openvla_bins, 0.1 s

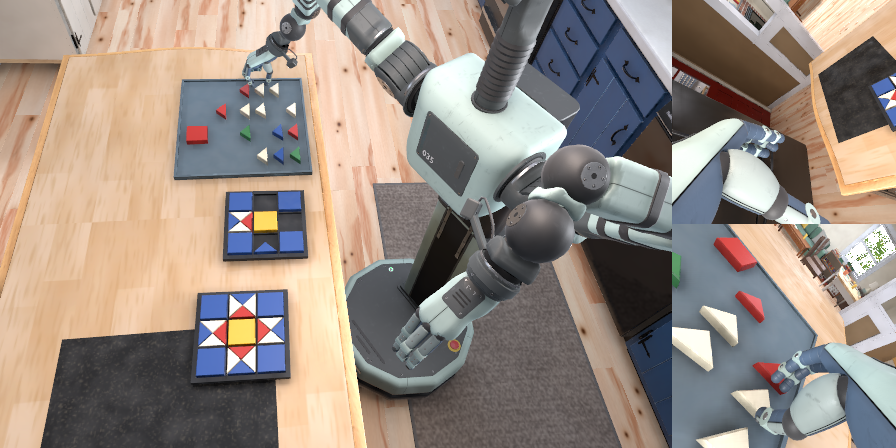R -226 -418 1446, -8 57 82, -99 1 -11, 27, tips 13 20 105, 20 59 105, 6 60 105, -9 33 55. L 124 140 654, -8 57 82, 82 -44 37, 81, tips 13 10 103, 18 -89 104, 3 -89 105, -11 -90 102. Base. Camera 1021, 8 -56 -82

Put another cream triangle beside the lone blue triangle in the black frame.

128 128 128 128 128 128 86 128 128 128 128 128 128 128 128 128 128 128 128 128 128 128 128 128 128 255 128 128 128 128 128 128 128 128 128 128 128 128 128 128 128
